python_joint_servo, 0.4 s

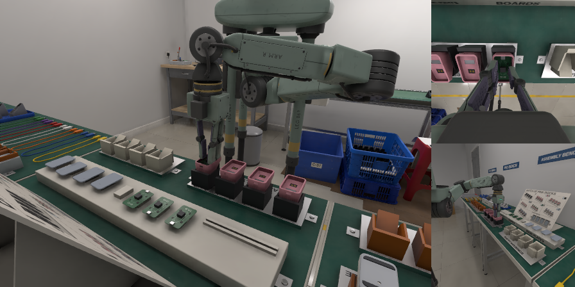R joints -55 102 70 127 68 98 117, 574 -67 59, 0 0 -100, -22 -98 0, 20. Torso joints 618. Base. Camera 1068 118 309, -87 -29 -39, -32 95 1
arm.servo_j([-0.962, 1.781, 1.229, 2.215, 1.194, 1.708, 2.044])
arm.gripper.move(0.020)
torso.move(0.618)
base.move(0.000, 0.000, 0.000)

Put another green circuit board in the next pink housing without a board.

arm.servo_j([-0.873, 1.807, 1.247, 2.092, 1.200, 1.724, 2.074])
